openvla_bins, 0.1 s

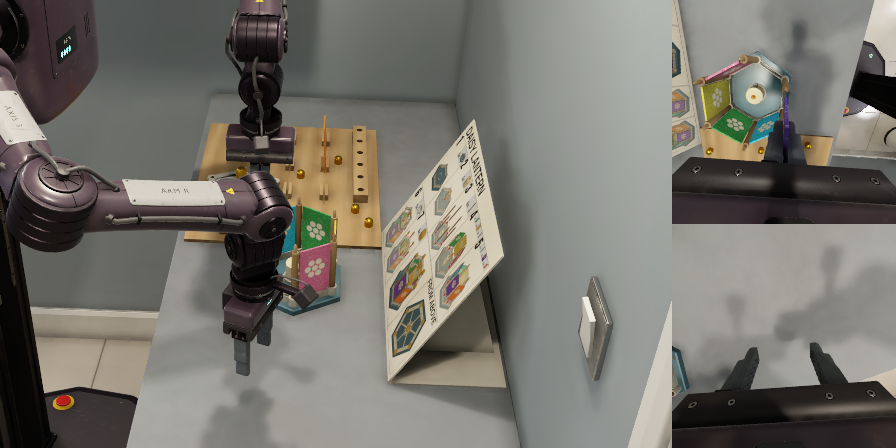R -126 196 1525, -5 82 57, -37 51 -77, 64. L -130 -54 1715, -5 82 57, -100 -5 -2, 2. Base. Camera 1123, 4 -82 -57

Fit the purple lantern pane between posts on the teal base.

128 128 128 128 128 128 147 128 133 132 128 128 128 1 128 128 128
